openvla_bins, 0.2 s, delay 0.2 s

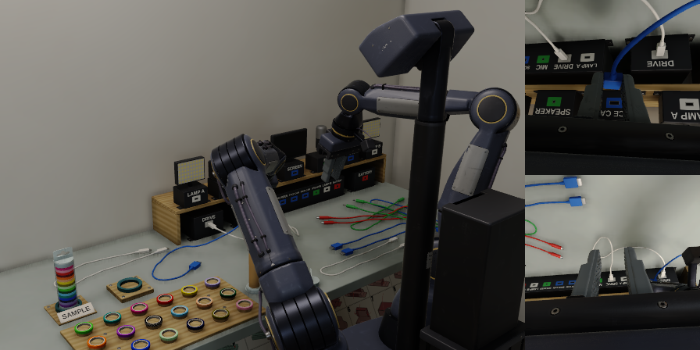R 172 0 1630, -20 81 55, -79 20 -59, 25. L -46 68 1783, -27 49 83, -92 13 -38, 19. Base. Camera 1593, 0 -94 -34

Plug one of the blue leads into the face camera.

128 128 128 128 128 128 57 120 125 141 127 121 125 0 128 128 128
